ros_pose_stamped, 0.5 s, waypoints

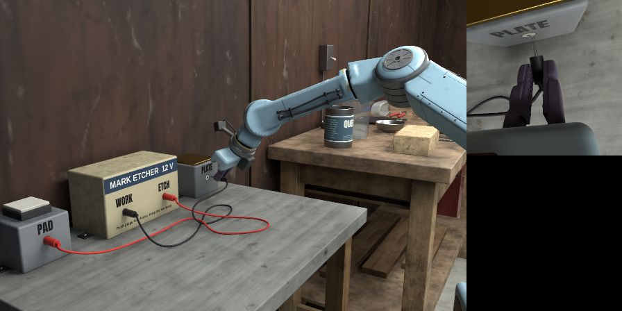R 674 -431 57, 57 -20 -80, -34 -94 -1, 12. Base. Camera 366 652 372, 24 -94 -23, -97 -25 -1
pose: {position: {x: 0.6736, y: -0.4309, z: 0.0567}, orientation: {x: 0.935, y: -0.164, z: 0.311, w: 0.050}}
gripper: {position: 0.0121}
base: {forward: 0.0000, left: 0.0000, turn_left: 0.000}

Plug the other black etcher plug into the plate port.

pose: {position: {x: 0.6783, y: -0.4292, z: 0.0543}, orientation: {x: 0.936, y: -0.162, z: 0.309, w: 0.048}}
gripper: {position: 0.0000}
